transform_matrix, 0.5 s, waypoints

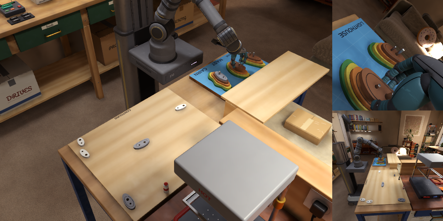R 430 132 68, 0 0 -100, 8 100 0, 29, tips 13 19 104, 18 60 105, 3 61 105. Base. Camera 1123 -888 916, -55 47 -69, 66 75 -2
matrix: -0.997 0.080 -0.001 0.430 0.080 0.997 -0.001 0.132 0.001 -0.001 -1.000 0.068; gripper: 0.029; thumb: 0.013 0.019 0.104; index: 0.018 0.060 0.105; middle: 0.003 0.061 0.105
base: 0.000 0.000 0.000

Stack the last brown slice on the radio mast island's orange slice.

matrix: -0.997 0.081 -0.003 0.429 0.081 0.997 0.002 0.131 0.003 0.002 -1.000 0.060; gripper: 0.015; thumb: 0.014 0.038 0.099; index: 0.017 0.047 0.102; middle: 0.004 0.054 0.103
